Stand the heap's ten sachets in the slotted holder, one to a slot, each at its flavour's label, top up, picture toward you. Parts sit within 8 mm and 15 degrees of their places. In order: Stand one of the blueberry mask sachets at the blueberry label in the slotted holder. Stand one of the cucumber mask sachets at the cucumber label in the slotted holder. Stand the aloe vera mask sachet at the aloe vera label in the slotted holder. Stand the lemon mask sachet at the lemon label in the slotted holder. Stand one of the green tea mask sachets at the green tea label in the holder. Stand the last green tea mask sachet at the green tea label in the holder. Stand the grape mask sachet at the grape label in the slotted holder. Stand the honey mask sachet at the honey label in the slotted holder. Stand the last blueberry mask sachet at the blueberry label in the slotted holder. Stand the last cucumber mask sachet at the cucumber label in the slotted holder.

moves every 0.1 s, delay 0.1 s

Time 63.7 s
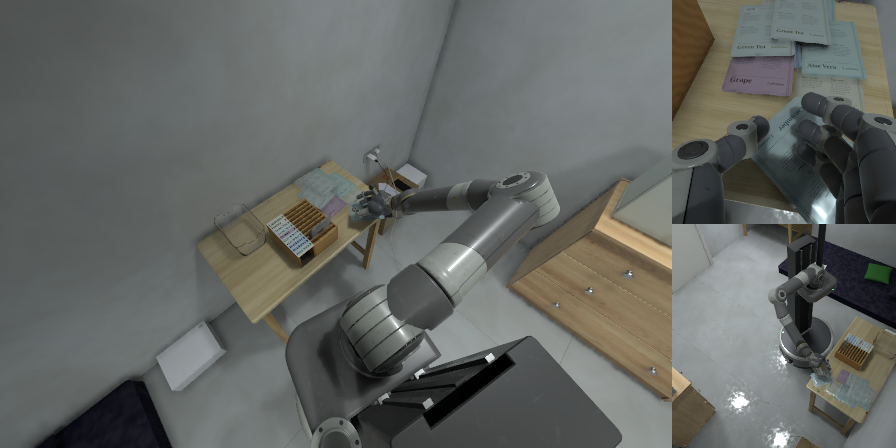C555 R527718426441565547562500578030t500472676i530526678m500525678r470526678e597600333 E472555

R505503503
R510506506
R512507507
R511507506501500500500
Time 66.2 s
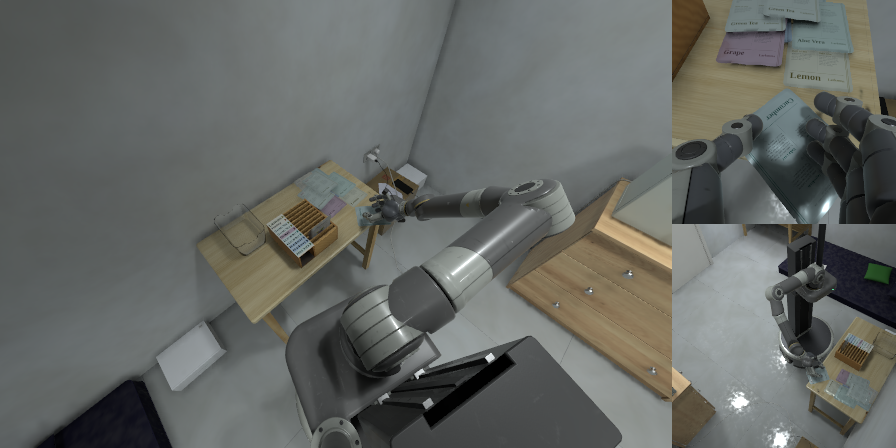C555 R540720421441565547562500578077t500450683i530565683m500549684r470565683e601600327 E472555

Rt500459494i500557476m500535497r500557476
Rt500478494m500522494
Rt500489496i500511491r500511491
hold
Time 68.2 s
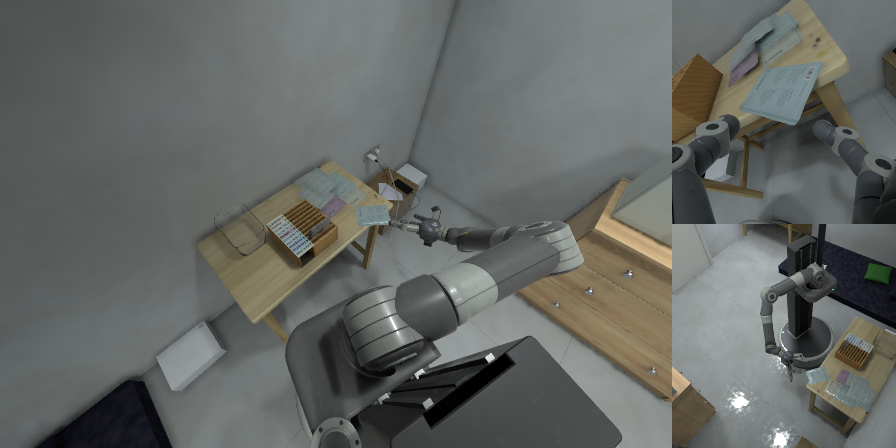C555 R571725407425535556563563545071t500444676i530625657m500538678r470625657e611619314 E472555

R504505502493508516500t500511500m500488500
R503506501493508516500t500512500m500495500
R502507502494509515500t500512500m500495500
R501508501494509515500t500512500m500497500
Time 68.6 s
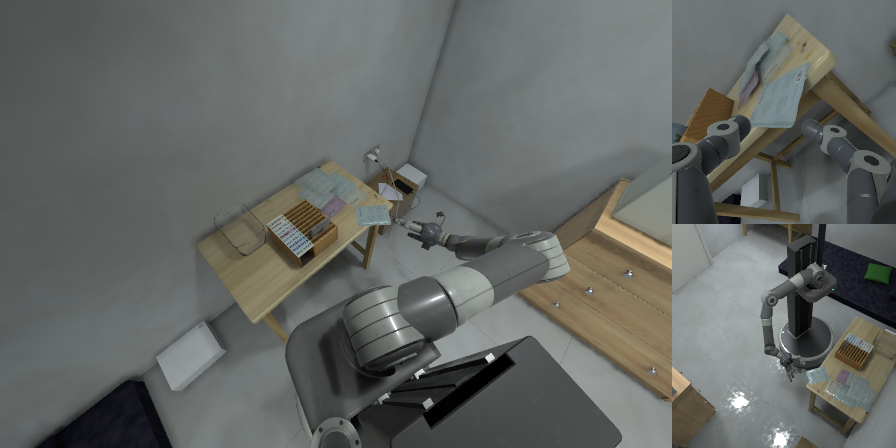C555 R573727408425524562551581530050t500456676i530625657m500529678r470625657e611628313 E472555

R499508500493509516500t500512500
R499508500493509516500t500512500
R499508500493508515500t500501500i500499501m500497500r500499501
R498509499493508515500t500500499i500496504m500496499r500497503
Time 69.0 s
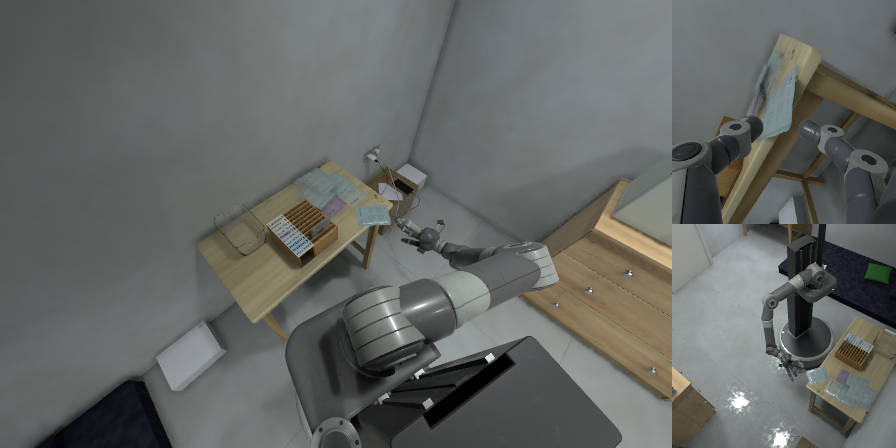C555 R573731408429514569532594514035t500468676i530625657m500526678r470625657e610636312 E472555

R497509500494509515500t500501500i500500501m500500501r500499500
R496508501494508514500t500504499i500498502m500499499r500499501
R494506504495507512500t500504500i500498501m500499500r500498501
R491504510496505509500i500501499m500501500r500502499
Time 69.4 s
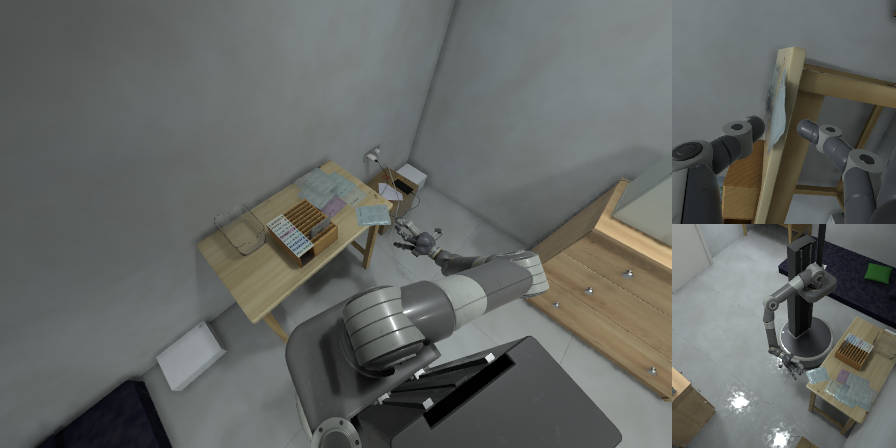C555 R571734409436506576512599503032t500469675i530622660m500524677r470623658e609642310 E472555

R487502514497503506500t500501500m500499500r500500499
R485500517498502504500i500503498r500498501
R484500518498502503500i500504496m500501500r500501499
R484500519499502503500t500501500i500501499m500499500r500499501
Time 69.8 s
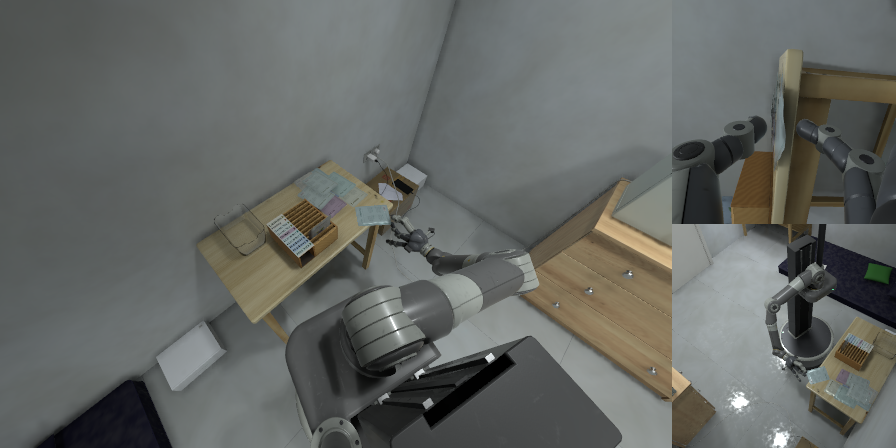C555 R565734416438504578505600498030t500470675i530622659m500523678r470622659e607645315 E472555

R485500518499502502500i500499501r500498502
R490500510499501501500i500495504r500496504
R497499503t500501500r500496504
Rt500502500i500503497m500503500r500504497
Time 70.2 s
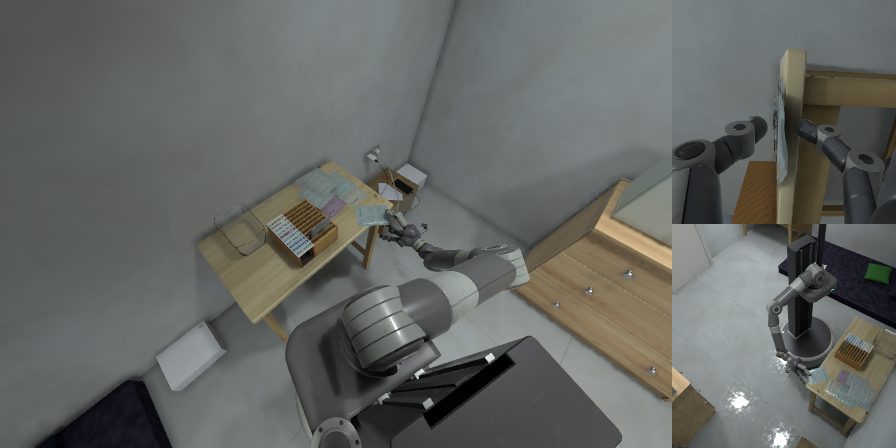C555 R561734421439503579502600497029t500470675i530619662m500523678r470620661e605646317 E472555

Rt500503500m500497500
Rt500504500m500496500
Rt500504500m500496500
Rt500504500m500496500
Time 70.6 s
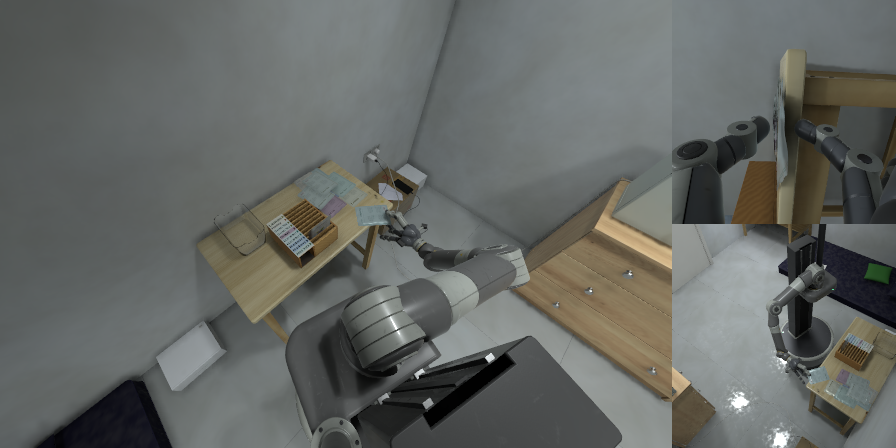C555 R561734421439503579502600497023t500474675i530624657m500520678r470624657e605646317 E472555

Rt500504500m500496500
Rt500504500
Rt500504500m500496500
Rt500504500m500496500
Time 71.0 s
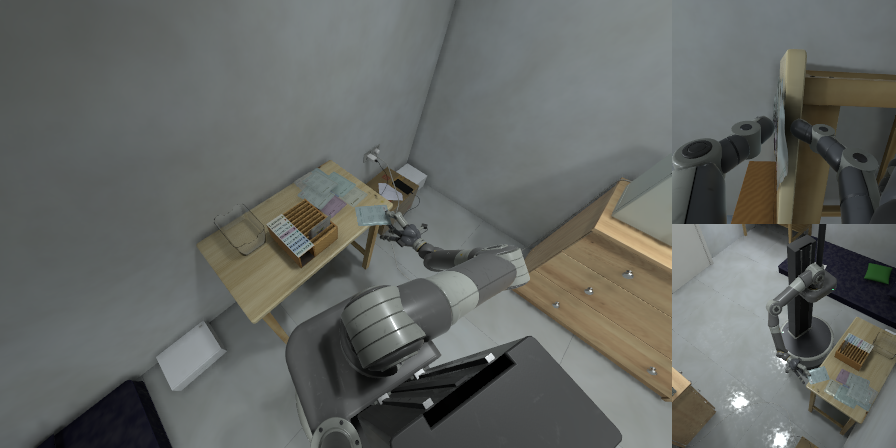C555 R561734421439503579502600497015t500478675i530624657m500516678r470624657e605646317 E472555

Rt500504500m500496500
Rm500496500
Rt500504500m500496500
Rm500496500
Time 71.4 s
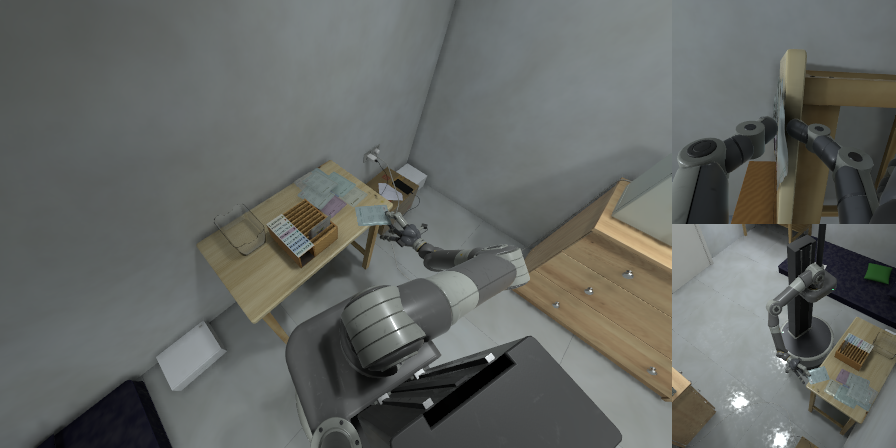C555 R561734421439503579502600497007t500482675i530624657m500512678r470624657e605646317 E472555

Rt500504500m500496500
Rt500504500m500496500
Rm500496500
R500500500t500504500m500495500
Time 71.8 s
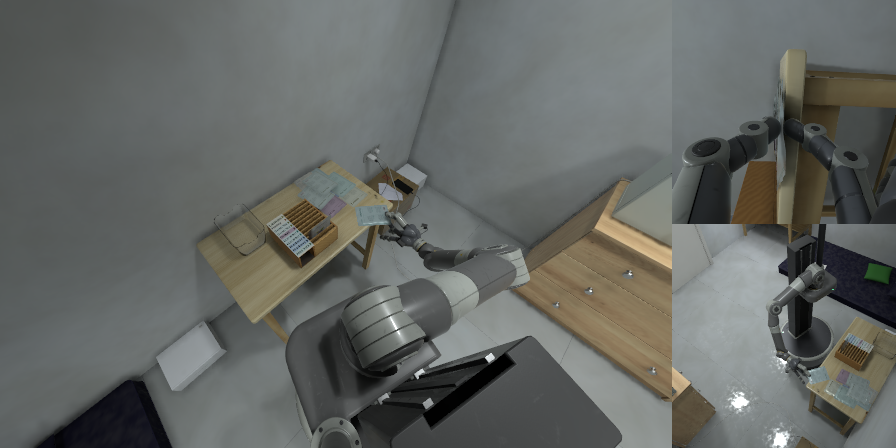C555 R561734421439503579502600497001t500485676i530624657m500509679r470624657e605646317 E472555

Rt500505500m500494499
Rm500493499
Rt500503499i500499501m500493497r500499500
Rt500504498i500496504m500492497r500498502
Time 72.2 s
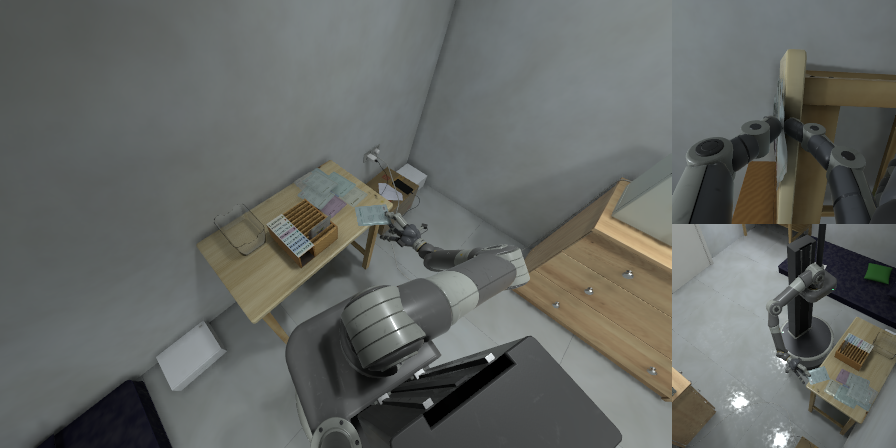C555 R561734421439503579502600497001t500485677i530624657m500509680r470624658e605646317 E472555

Ri500494505r500497503
Ri500494505m500492497r500494505
Ri500497502r500496503
Ri500497502
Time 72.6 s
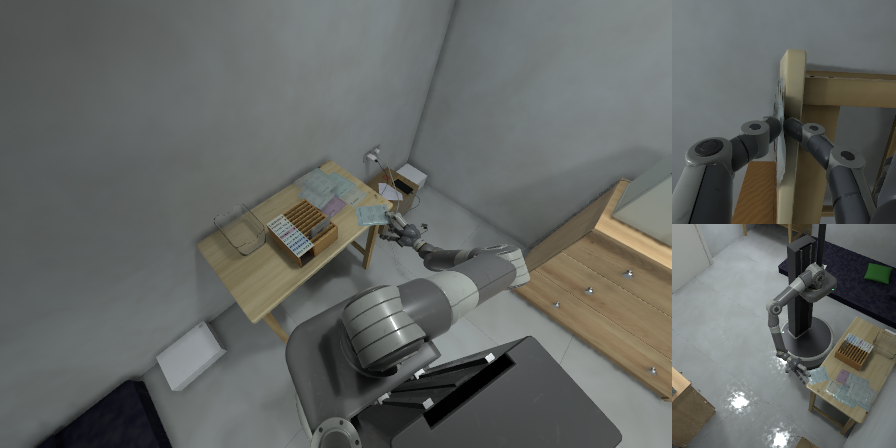C555 R561734421439503579502600497001t500485677i530618662m500509680r470618662e605646317 E472555

Rr500497502
R500499500
R500494500498501498500
R500488500496501496500r500499501
R500482500494500495500m500493497
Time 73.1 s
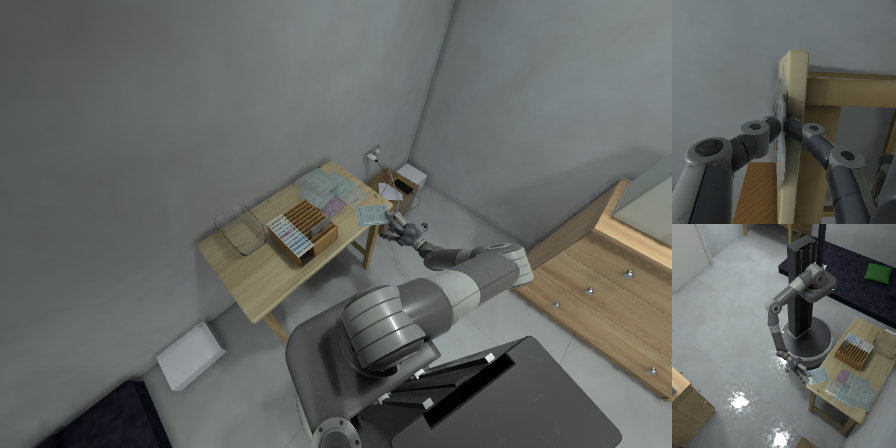C555 R561732421440507580505600494001t500485677i530616664m500509680r470616664e607641317 E472555

R499479500492499493500r500501500
R498474501489498491500i500501500
R497470501487498490500r500501499
R496469501485497490500t500504499r500503497e490430513
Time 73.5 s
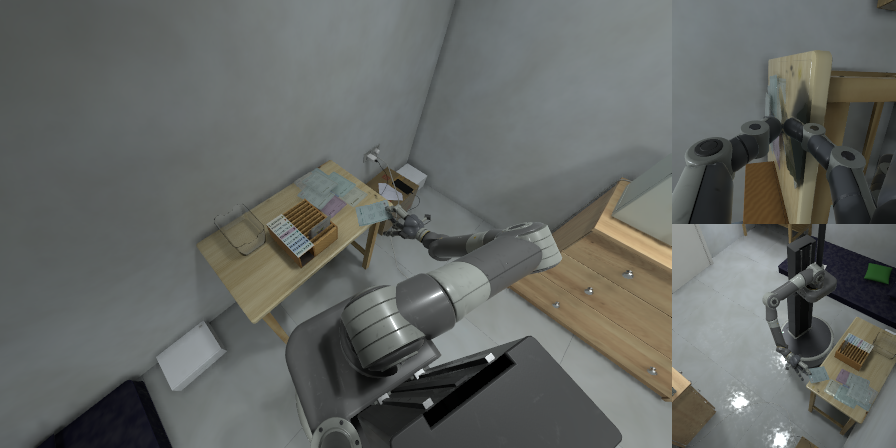C555 R560721421441527576518596479001t500485676i530618663m500510680r470617663e608617320 E472555

R494471501485496490500i500502498e481432517
R493471502486496489500e472433521
R491471503486496488500e465435521
R489471503486497487500i500504497
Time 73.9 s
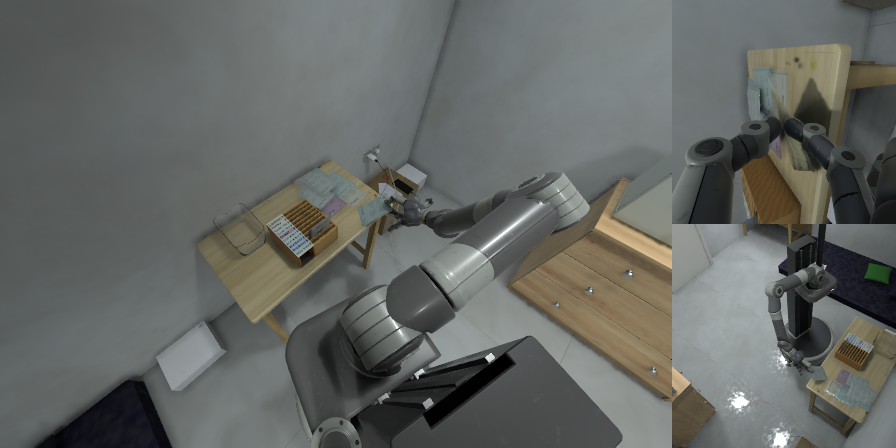C555 R557709422444552564534585460002t500485677i530616664m500510680r470615665e597587327 E472555

R488471503487497487500
R487470504489498486500
R485470504490499485500
R483470503491499484500
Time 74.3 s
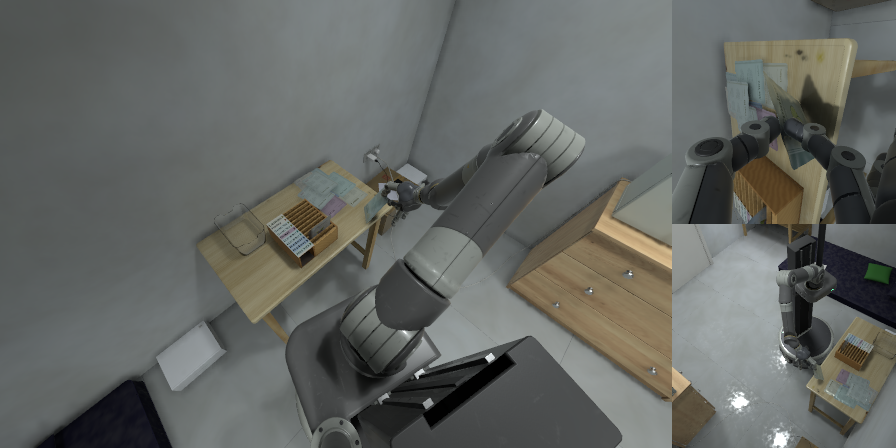C555 R552697422457573553552568448001t500485677i530619662m500510680r470615665e575563333 E472555

R482471504492500483500
R483474504494501484500
R485476503496501485500e449473497
R486479502497501486500e453478496
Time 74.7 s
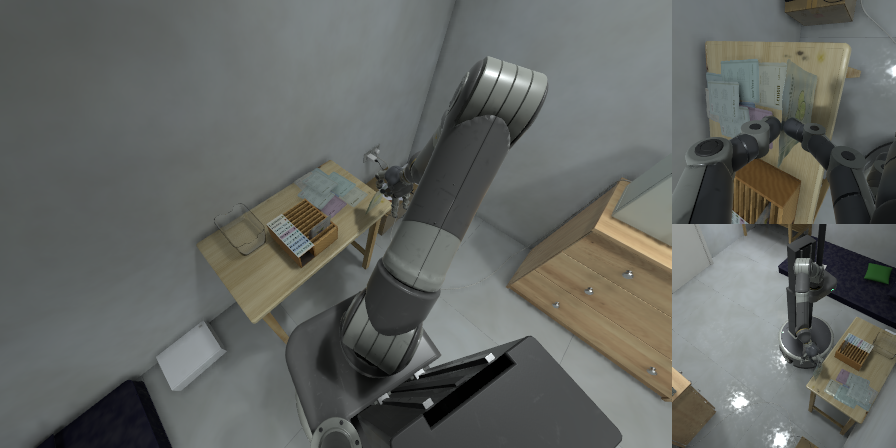C555 R546685423476585546565549442001t500485677i530620662m500510680r470615665e551547333 E472555

R487482502498502488500
R488484502499502490500
R489485502499501490500
R490487502499501490500
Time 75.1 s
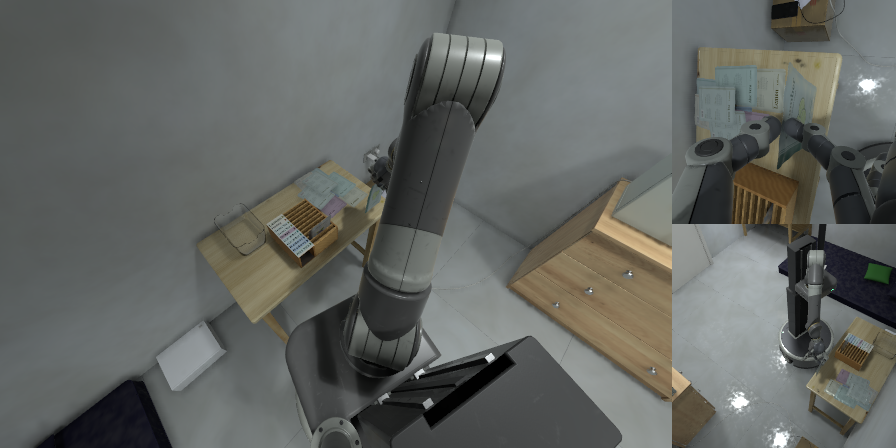C555 R541678424491589545571537440001t500485677i530620662m500510680r470615665e533541330 E472555

R489488502499502491500
R490489501500502492500
R491489501501502492500
R491489501500502492500
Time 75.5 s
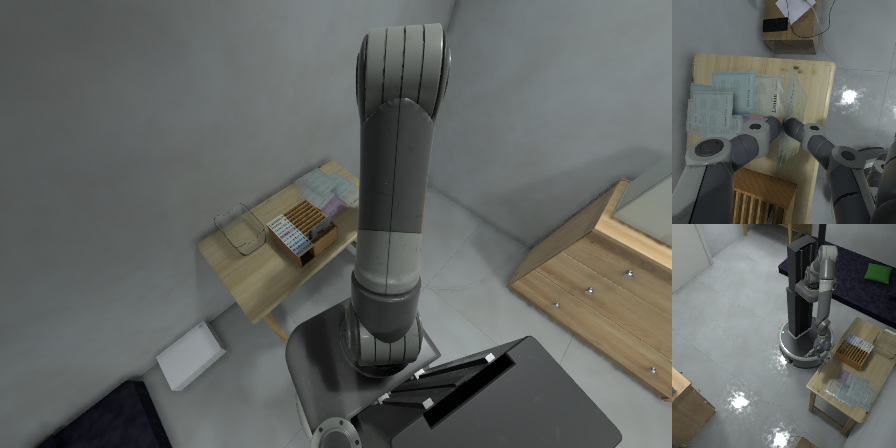C555 R537672424504589546573529438001t500485677i530620662m500510680r470615665e517538328 E472555

R488489501500502492500
R487490501501502491500
R489490501502502491500
R489489501502502492500
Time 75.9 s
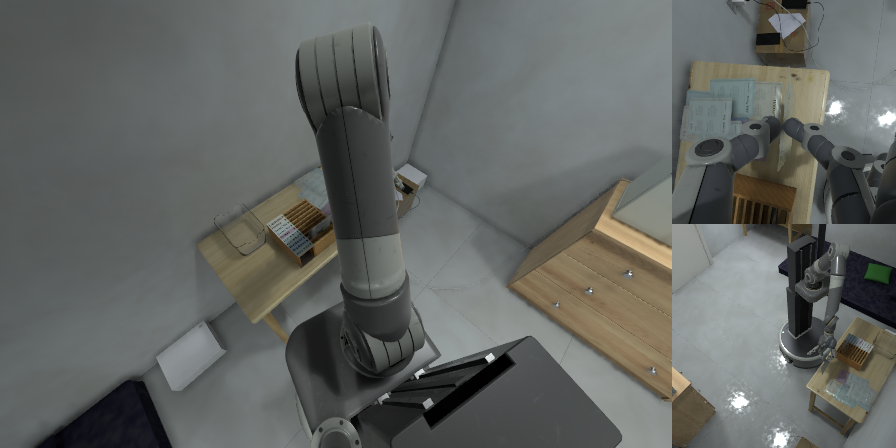C555 R533667425516587547574521436001t500485677i530620662m500510680r470615665e499539324 E472555

R487489501502502492500
R484489501502502491500
R482489502503502490500
R482489502503502491500
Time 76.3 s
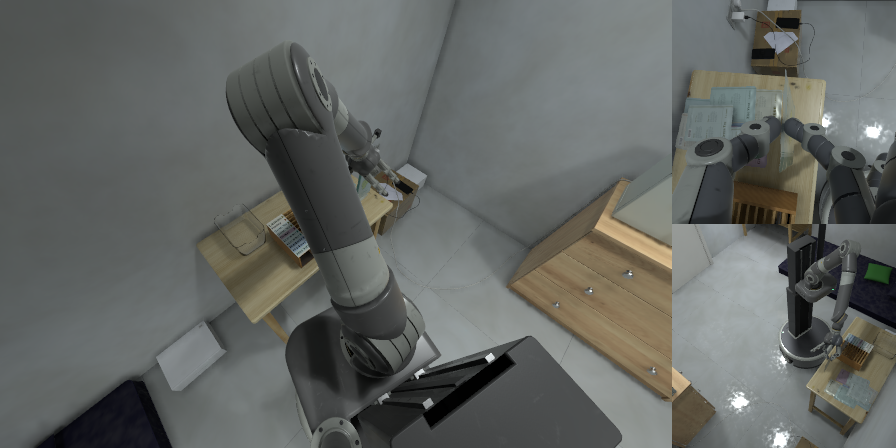C555 R526662425527582550575514435001t500485677i530620662m500510680r470615665e480544318 E472555

R479488501504502490500
R474486501506502489500
R469486501506502488500e443537472
R469487502507502489500e448541472
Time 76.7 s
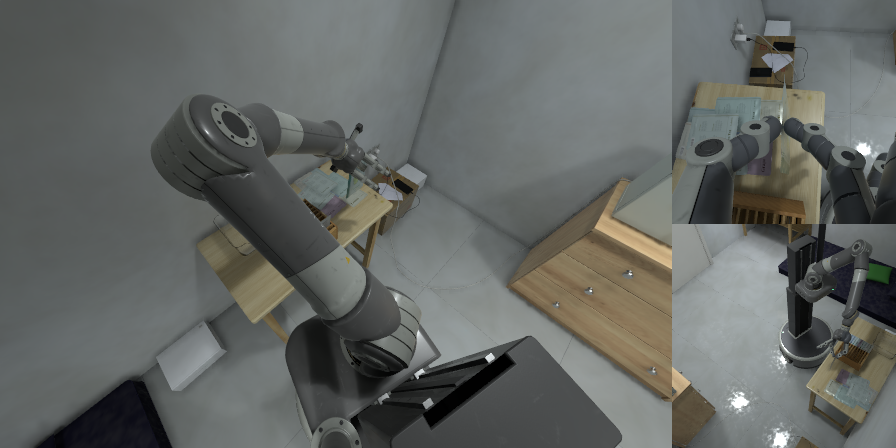C555 R516655426540573555575508434001t500485677i530620662m500510680r470615665e457555308 E472555

R470488502507502490500
R474490501506501491500
R479493501505500493500
R490497501
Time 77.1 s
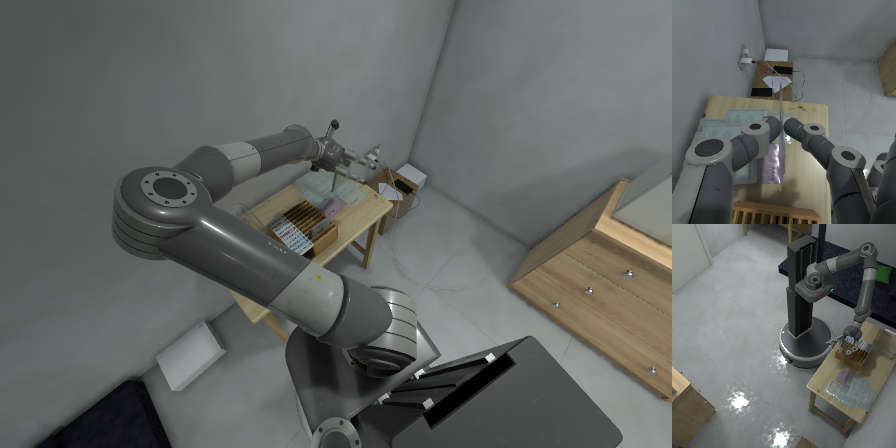C555 R504650426550562561575505434001t500485677i530620662m500510680r470615665e441572297 E472555

hold
R500501500
hold
hold
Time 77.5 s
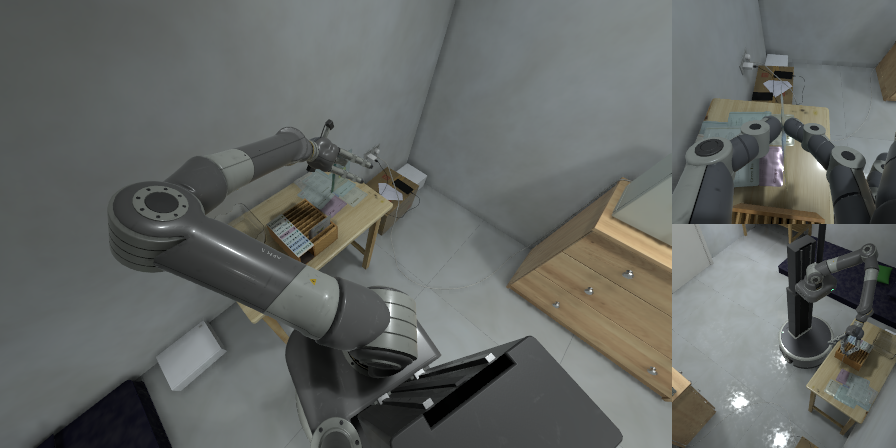C555 R503650426550562561575505434001t500485677i530620662m500510680r470615665e439573296 E472555

hold
hold
hold
hold
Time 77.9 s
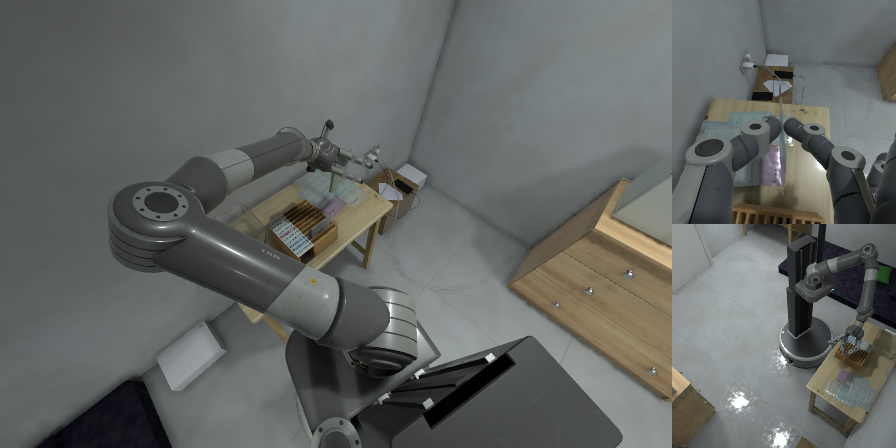C555 R503650426550562561575505434001t500485677i530620662m500510680r470615665e439573296 E472555

hold
hold
hold
hold
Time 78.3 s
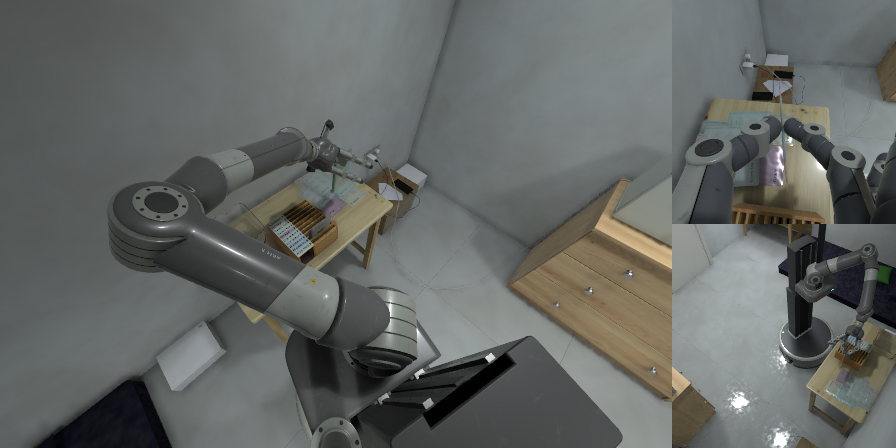C555 R503650426550562561575505434001t500485677i530620662m500510680r470615665e439573296 E472555

hold
hold
hold
hold
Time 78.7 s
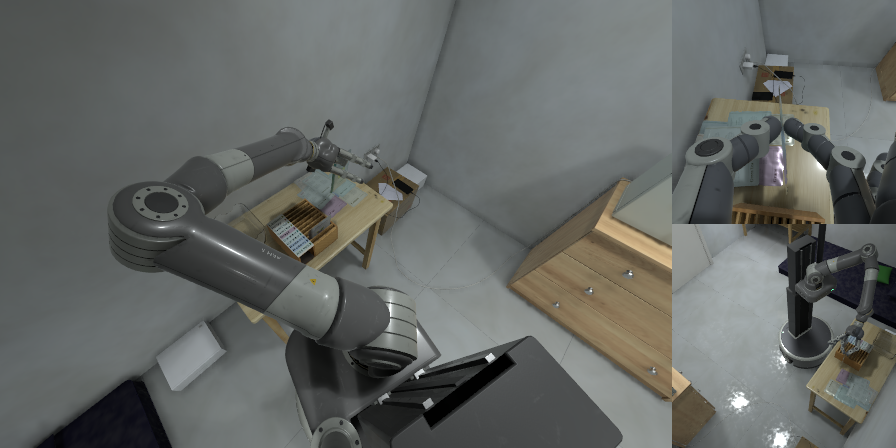C555 R503650426550562561575505434001t500485677i530620662m500510680r470615665e439573296 E472555

hold
hold
hold
hold
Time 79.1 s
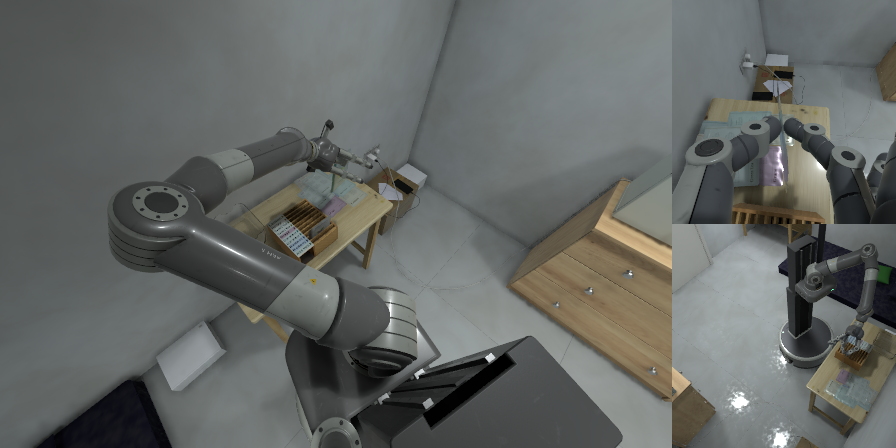C555 R503650426550562561575505434001t500485677i530620662m500510680r470615665e439573296 E472555

hold
hold
hold
hold
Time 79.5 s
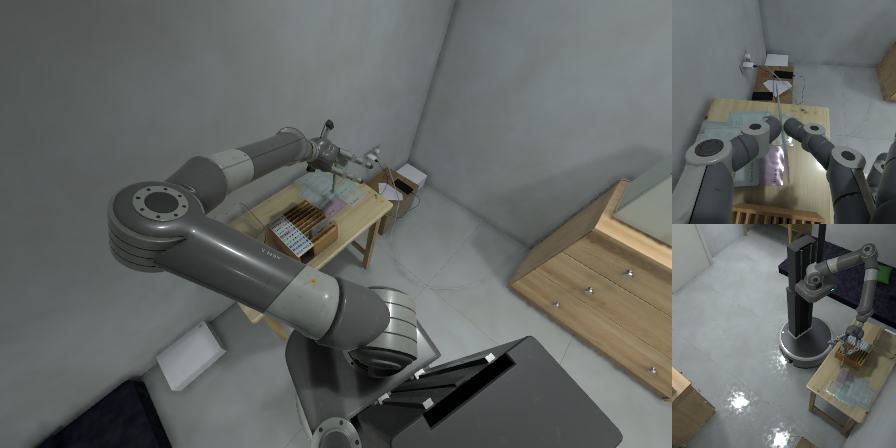C555 R503650426550562561575505434001t500485677i530620662m500510680r470615665e439573296 E472555

hold
hold
hold
hold
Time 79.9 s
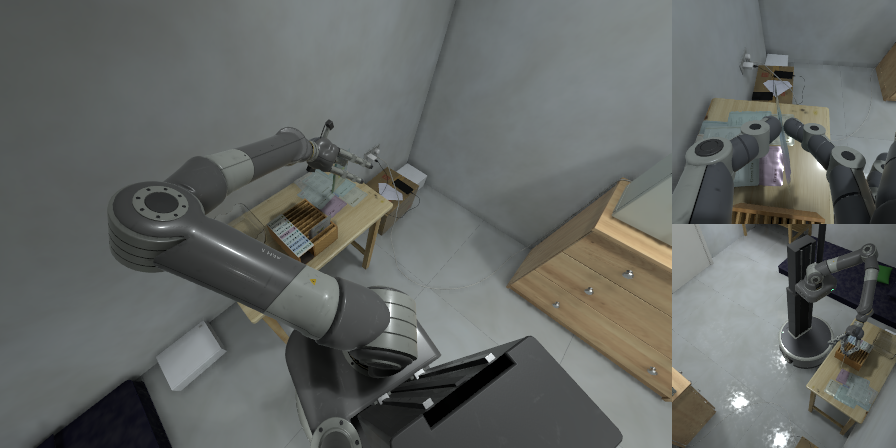C555 R503650426550562561575505434001t500485677i530620662m500510680r470615665e439573296 E472555

hold
hold
hold
hold
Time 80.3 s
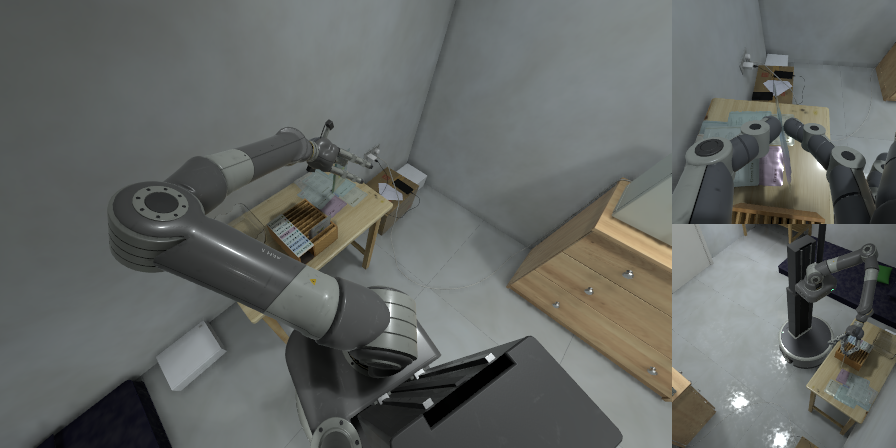C555 R503650426550562561575505434001t500485677i530620662m500510680r470615665e439573296 E472555

hold
hold
hold
hold
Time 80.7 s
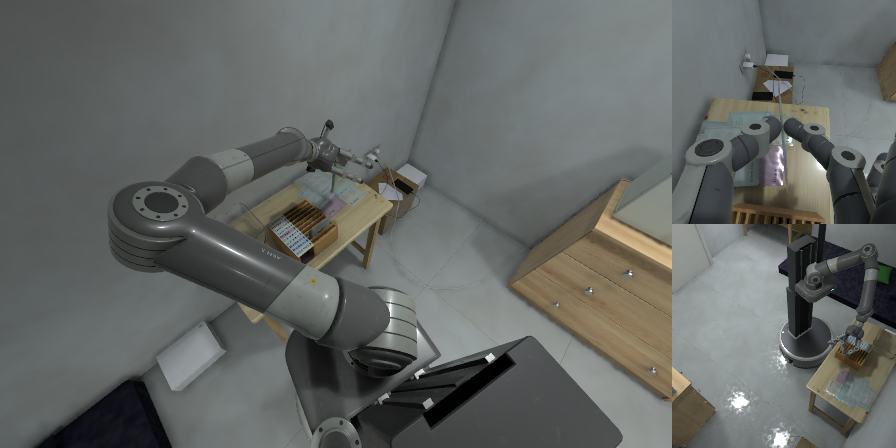C555 R503650426550562561575505434001t500485677i530620662m500510680r470615665e439573296 E472555

R496501496500502500500
R491502492500504500500
R486503488500504499500
R484504484500504499500
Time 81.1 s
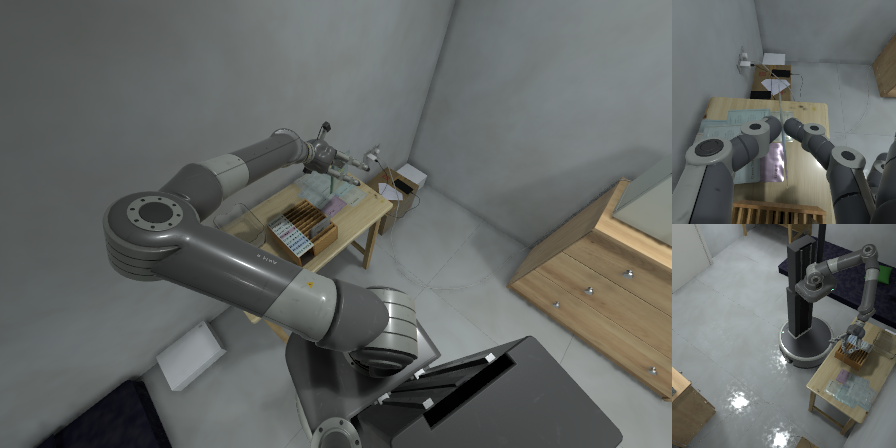C555 R500651423553561559572505430001t500485677i530620662m500510680r470615665e436578292 E472555

R479506480500504500500
R475508477500504500500
R473508475500504500500
R472508474500504500500
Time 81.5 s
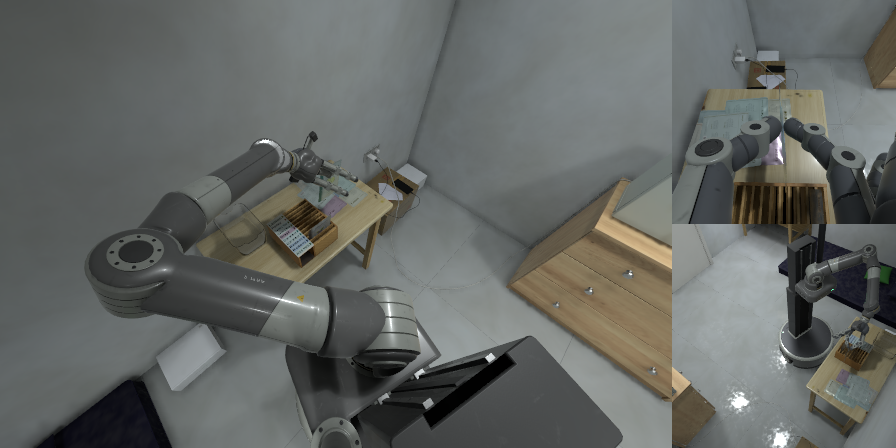C555 R490654413556561556568505426001t500485677i530620662m500510680r470615665e431586281 E472555

R472509474500504500500e493517472
R473509474500504500500e495515475
R476511477499503500500
R480513481499502500500
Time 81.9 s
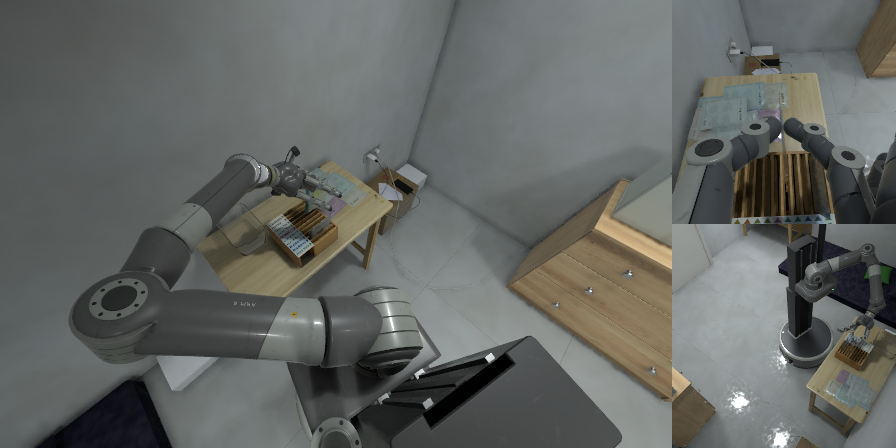C555 R478659401559561553564505423001t500485677i530620662m500510680r470615665e428594269 E472555

R485515486
R489515490
R494515494
R497514498
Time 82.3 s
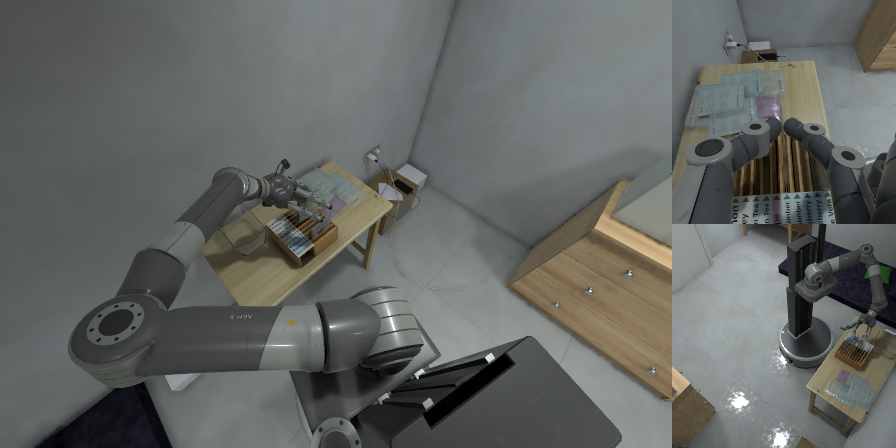C555 R473665396559561552563505422001t500485677i530620662m500510680r470615665e428599264 E472555

R499511500
R500509500
R500508500
R500509500
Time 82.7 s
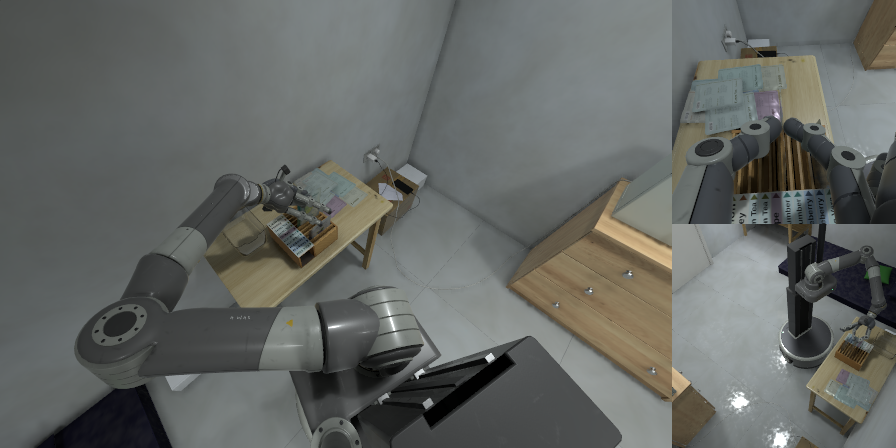C555 R472670396559562552563505422001t500485677i530620662m500510680r470615665e427602265 E472555

R500509500
R501508501
R504506503
R506504505
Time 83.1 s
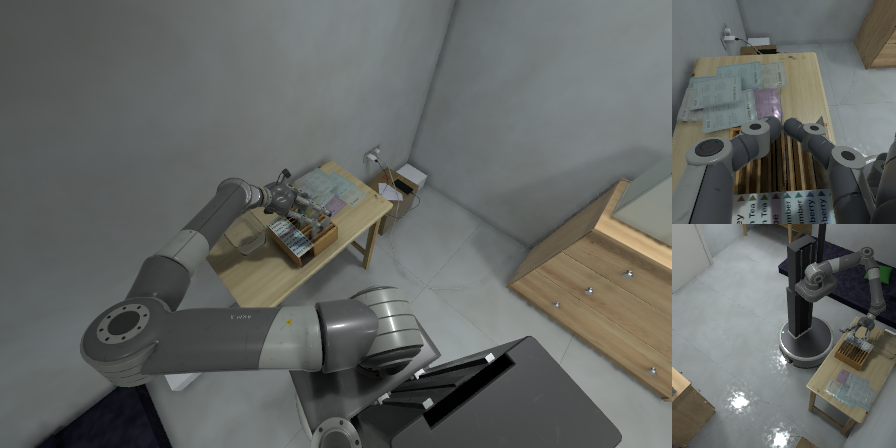C555 R473673397559562552563505422001t500485677i530620662m500510680r470615665e426604266 E472555

R507503506
R506503506
R504503504
R502504502
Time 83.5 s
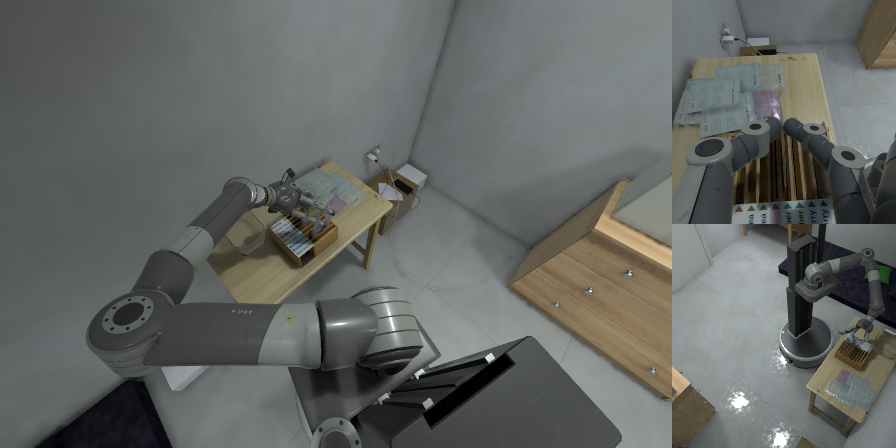C555 R475675399559562552563505422001t500485677i530620662m500510680r470615665e426604269 E472555

R501506500
R500508499
R498511496
R495513493
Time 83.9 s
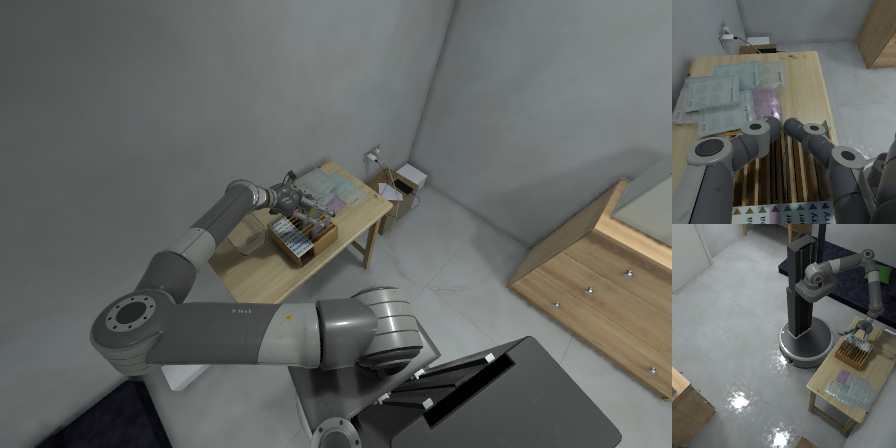C555 R475678399559562552563505422001t500485677i530620662m500510680r470615665e426607269 E472555

R493514491
R493516492
R495518494
R497518496e499510498
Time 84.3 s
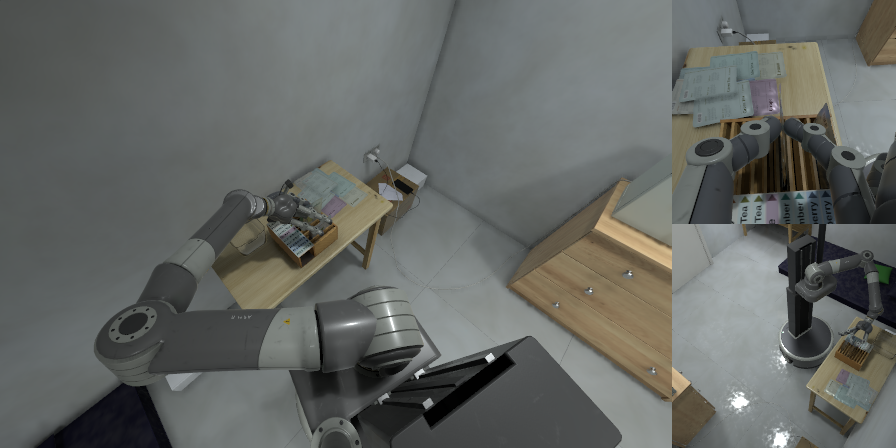C555 R472686395559561552563505422001t500485677i530620662m500510680r470615665e426612266 E472555

R498511498e500504501
R499504499e500501500
Re500500499
hold
